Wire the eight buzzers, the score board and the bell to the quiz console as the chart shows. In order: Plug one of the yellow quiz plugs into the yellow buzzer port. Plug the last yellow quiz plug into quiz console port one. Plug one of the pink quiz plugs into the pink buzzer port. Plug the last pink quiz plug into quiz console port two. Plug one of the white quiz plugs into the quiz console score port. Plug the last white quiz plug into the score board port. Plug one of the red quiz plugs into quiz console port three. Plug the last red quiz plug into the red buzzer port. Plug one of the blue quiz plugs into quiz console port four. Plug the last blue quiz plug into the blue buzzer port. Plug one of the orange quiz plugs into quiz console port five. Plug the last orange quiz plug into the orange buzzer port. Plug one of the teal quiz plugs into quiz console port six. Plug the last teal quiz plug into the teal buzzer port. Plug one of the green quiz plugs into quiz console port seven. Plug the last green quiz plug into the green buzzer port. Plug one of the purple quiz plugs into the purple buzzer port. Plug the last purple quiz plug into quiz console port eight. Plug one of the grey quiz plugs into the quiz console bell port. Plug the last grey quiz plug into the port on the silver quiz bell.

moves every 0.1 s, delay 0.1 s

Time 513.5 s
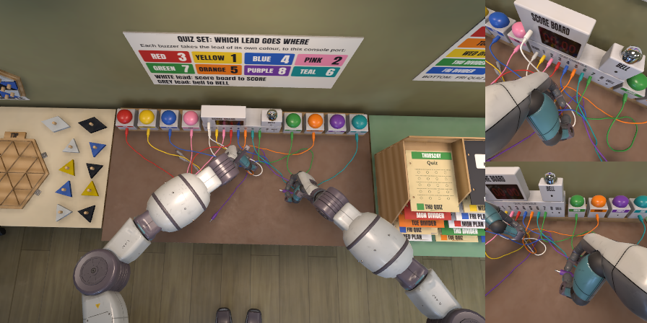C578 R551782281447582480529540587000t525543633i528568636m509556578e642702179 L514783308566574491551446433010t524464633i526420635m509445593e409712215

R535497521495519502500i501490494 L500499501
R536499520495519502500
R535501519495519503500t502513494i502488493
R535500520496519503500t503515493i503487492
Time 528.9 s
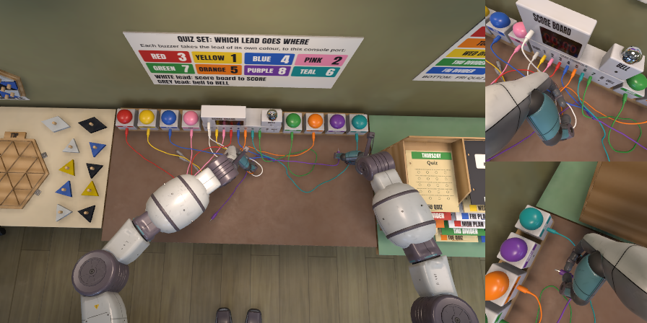C578 R602786317435570530575566508000t524543633i527568636m509556578e633705187 L514783308566574491551447432010t524464633i526420635m509445593e409712215

R502505505
R502502501502500502500
Rt501507497i502491494
Rt500504498i501494496
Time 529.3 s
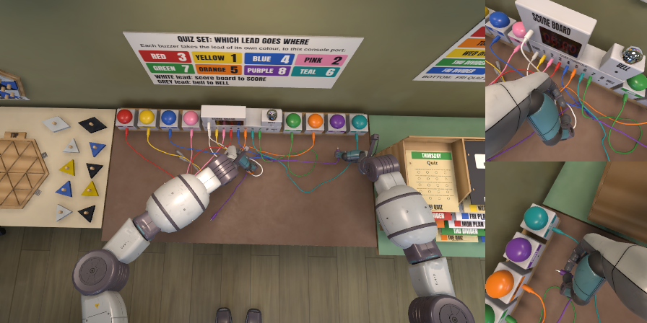C578 R602788318431565532571569513000t524543633i527568636m509556578e634707186 L514783308566574491551447432010t524464633i526420635m509445593e409712215

Rt500503499i501495497
R500500501499501499500
R500499501497502497500
R499498502494503494500
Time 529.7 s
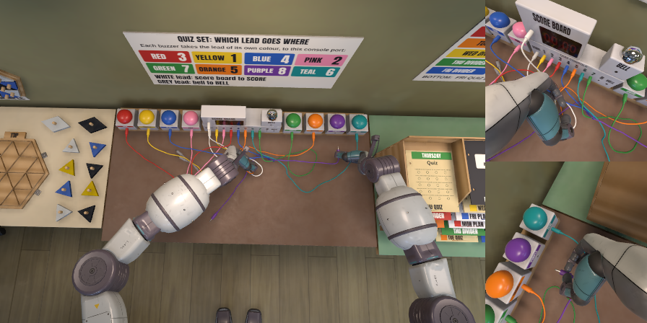C578 R602788318432566532572569512000t524543633i527568636m509556578e633707187 L514783308566574491551447432010t524464633i526420635m509445593e409712215

R499498502490505492500
R498501503489506492500t500504498i501495496m500499501
R499506505489506492500t501505498i502494496
R499514504491505494500t501506497i502493495
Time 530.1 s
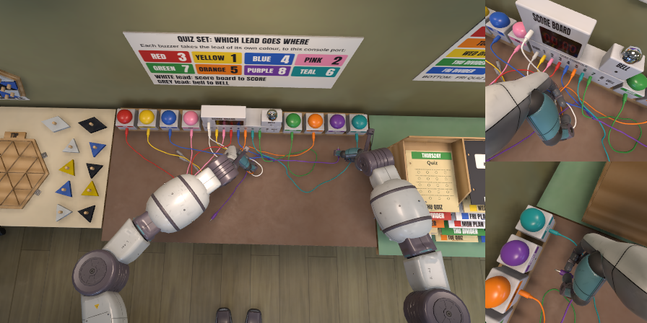C578 R603788319441576528578562498000t524543633i527568636m509556579e625704194 L514783308566574491551447432010t524464633i526420635m509445593e409712215

R499517504t501507497i502492495
R500514503498501498500t500508497i501491495
R501507501499500499500t500505498i500494496m500500499
Rt500503499i500495497
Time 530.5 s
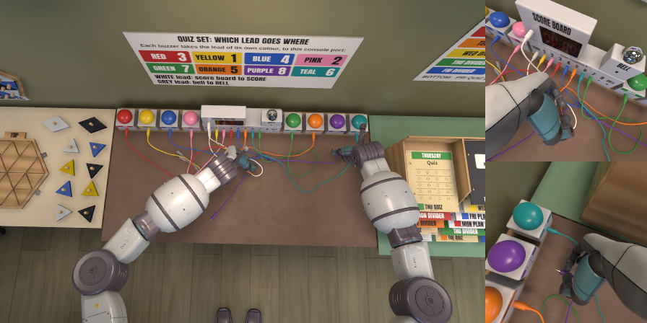C578 R602795321445580525581558492000t524543633i528568636m509555579e619706198 L514783308566574491551446433010t524464633i526420635m509445593e409712215

hold
hold
R500501512m500500501
R500501523
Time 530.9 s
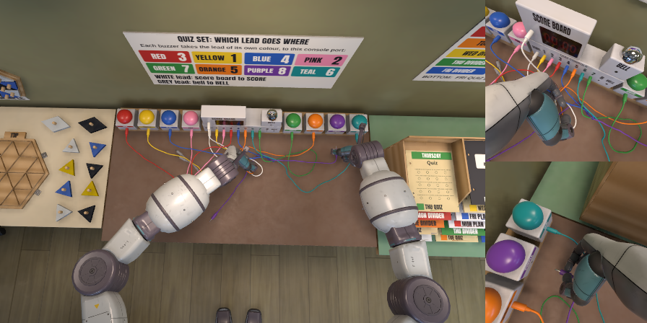C578 R603795322445580524581558491000t524543633i527568636m509555578e618707199 L514783308566574491551447432010t524464633i526420635m509445593e409712215

R498501528499501499500t500504499
R499501526t500505498i501494496
R499500520t500506498i501493496
R500499513t501507497i502492495
